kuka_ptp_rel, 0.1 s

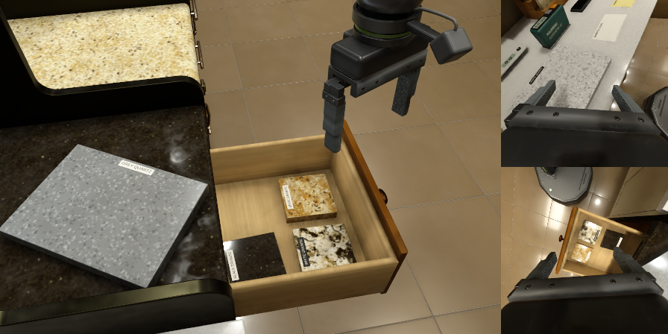R joints 0 69 129 -101 102 -76, 335 -387 317, -4 9 -100, 91 41 0, 110. L joints 14 34 87 73 -66 105, 580 306 221, 51 -59 -62, -86 -42 -30, 110. Torso joints 828. Camera 545 -20 683, -10 -65 -75, -99 17 -2

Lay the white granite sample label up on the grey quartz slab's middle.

R: PTP_REL {A1 -1.33, A2 0.07, A3 -0.40, A4 -0.50, A5 -2.05, A6 3.07}
